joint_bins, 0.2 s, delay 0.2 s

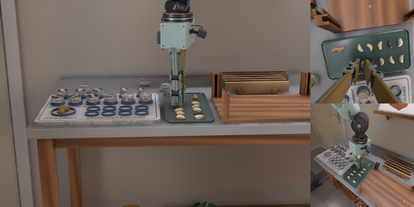R joints 61 61 75 0 44 45, 485 -834 30, 0 0 -100, -96 28 0, 18. Torso joints 165. Camera -1024 -741 472, 96 -1 -29, -2 -100 -1

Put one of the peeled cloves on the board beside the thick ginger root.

128 128 128 128 128 128 15 128
